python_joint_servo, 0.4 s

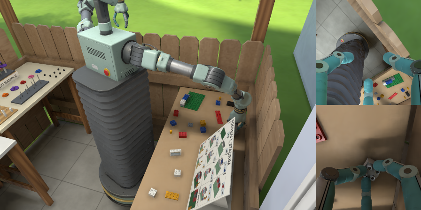R joints 67 75 -117 60 -81 53 -116, 328 -667 28, 0 0 -100, -18 -98 0, 19, tips 0 -12 142, 20 7 145, -19 6 145. L joints 110 54 -76 116 -123 145 20, 384 269 479, 0 1 -100, 99 17 0, 59, tips 0 38 147, 33 -19 147, -33 -19 147. Torso joints 485. Base. Camera -661 -921 1014, 58 51 -64, 63 -78 -5
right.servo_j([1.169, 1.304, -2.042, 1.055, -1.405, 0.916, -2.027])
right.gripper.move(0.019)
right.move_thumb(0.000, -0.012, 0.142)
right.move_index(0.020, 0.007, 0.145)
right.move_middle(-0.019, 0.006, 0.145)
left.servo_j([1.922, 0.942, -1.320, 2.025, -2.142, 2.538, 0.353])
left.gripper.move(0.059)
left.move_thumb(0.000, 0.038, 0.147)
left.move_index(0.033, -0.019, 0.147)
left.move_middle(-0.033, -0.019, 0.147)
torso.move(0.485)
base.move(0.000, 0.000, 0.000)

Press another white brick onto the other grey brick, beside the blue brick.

right.servo_j([1.344, 1.384, -2.059, 1.331, -1.693, 1.020, -1.665])
right.gripper.move(0.004)
right.move_thumb(0.000, -0.012, 0.141)
right.move_index(0.004, 0.003, 0.138)
right.move_middle(-0.004, 0.002, 0.138)
left.servo_j([1.923, 0.944, -1.319, 2.026, -2.141, 2.538, 0.352])
left.gripper.move(0.060)
